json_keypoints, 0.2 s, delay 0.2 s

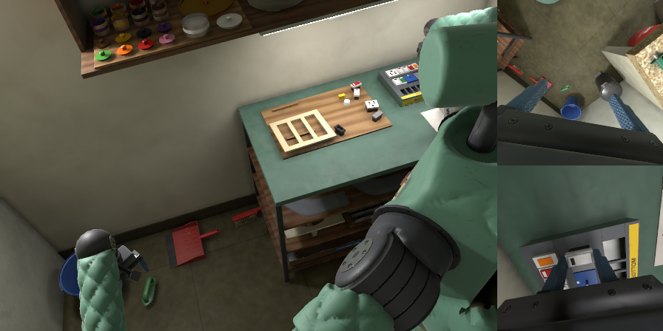R 474 -1019 897, 0 0 -100, -82 57 0, 45. L 649 499 1094, 0 0 -100, 0 100 0, 110. Base. Camera 16 539 2076, 49 -43 -76, -76 -64 -12
{"right": {"points": [473.6, -1018.3, 1017.3, 500.7, -1037.0, 897.5, 447.5, -1000.1, 897.2]}, "left": {"points": [648.9, 498.5, 1214.2, 648.6, 563.5, 1094.3, 648.5, 433.5, 1094.2]}, "base": [0.0, 0.0, 0.000]}

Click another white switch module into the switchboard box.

{"right": {"points": [472.5, -1017.6, 992.3, 495.5, -1033.8, 872.5, 450.5, -1002.6, 872.2]}, "left": {"points": [648.8, 499.1, 1214.1, 648.5, 564.2, 1094.2, 648.3, 434.2, 1094.0]}}
